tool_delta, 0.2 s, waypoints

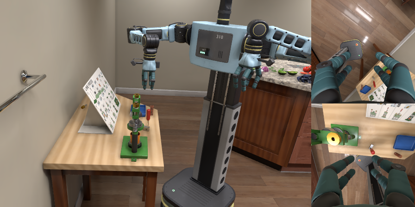R -15 397 1185, -1 100 -1, -15 1 99, 38, tips 18 -27 131, 19 27 131, -19 27 131, -19 -27 131. L 382 289 933, 1 100 1, -80 1 -60, 54, tips 18 35 131, 19 -35 131, -19 -36 131, -19 35 131. Base. Camera 1455, 2 39 92, 100 -6 0

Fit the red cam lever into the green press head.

R485538526500499459499i500500500m500500500r500500500 L500500500i500500500m500501500r500500500 B500500500
